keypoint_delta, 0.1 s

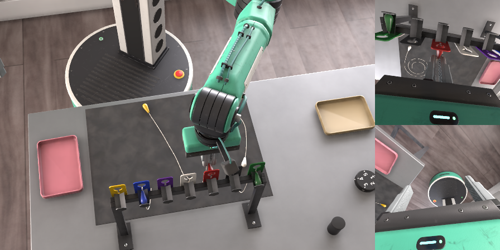R -508 1009 762, 0 100 0, -88 0 48, 110. L 59 975 476, 0 100 0, -98 0 -17, 7. Camera 1225, 1 87 50, 100 -1 0

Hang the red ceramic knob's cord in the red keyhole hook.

R500500501500499499500499499 L500492497496499498505499499
